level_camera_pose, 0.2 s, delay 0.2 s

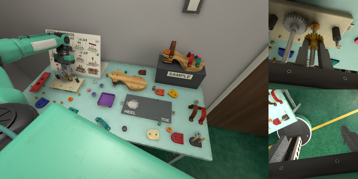R 569 137 129, 0 100 0, 89 0 -46, 110. L -441 569 577, -8 91 -41, 98 0 -20, 20. Base. Head 27 52. Camera 659, 0 79 61, 100 0 0
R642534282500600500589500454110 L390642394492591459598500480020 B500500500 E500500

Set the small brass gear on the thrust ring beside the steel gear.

L390651394492591459598500480000
